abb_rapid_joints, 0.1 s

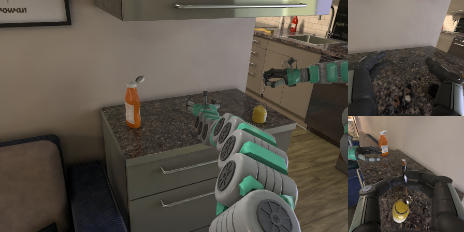R joints 28 14 29 12 36 28 -26, 598 -686 202, 89 38 -24, 43 -88 20, 1, tips 0 -11 130, 12 8 131, -12 7 131. L joints -5 20 -28 13 15 -9 102, 754 -452 126, 66 -74 -7, -75 -67 0, 83, tips 0 51 145, 12 -50 147, -12 -49 147. Camera 143 466 589, 57 -69 -44, -76 -65 2
T_ROB_R: MoveAbsJ [28.4,14.0,29.5,12.3,36.1,27.9,-25.6], vmax, fine, tool0;
T_ROB_R: g_MoveTo 1.1;
T_ROB_R: Set_thumb [0.0,-10.7,129.5];
T_ROB_R: Set_index [11.5,7.6,130.7];
T_ROB_R: Set_middle [-11.5,7.4,131.1];
T_ROB_L: MoveAbsJ [-5.5,19.8,-28.0,12.6,15.4,-8.5,101.6], vmax, fine, tool0;
T_ROB_L: g_MoveTo 83.2;
T_ROB_L: Set_thumb [0.0,50.7,145.3];
T_ROB_L: Set_index [11.5,-49.8,146.6];
T_ROB_L: Set_middle [-11.5,-49.5,146.7];

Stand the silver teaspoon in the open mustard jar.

T_ROB_R: MoveAbsJ [31.1,14.7,29.2,12.9,41.6,28.4,-19.6], vmax, fine, tool0;
T_ROB_R: g_MoveTo 0.0;
T_ROB_R: Set_thumb [0.0,-7.4,127.8];
T_ROB_R: Set_index [11.5,4.3,129.0];
T_ROB_R: Set_middle [-11.5,5.7,129.7];
T_ROB_L: MoveAbsJ [-5.4,19.8,-28.0,12.6,15.4,-8.5,101.7], vmax, fine, tool0;
T_ROB_L: g_MoveTo 83.8;
T_ROB_L: Set_thumb [0.0,51.3,145.2];
T_ROB_L: Set_index [11.5,-50.1,146.6];
T_ROB_L: Set_middle [-11.5,-49.8,146.7];
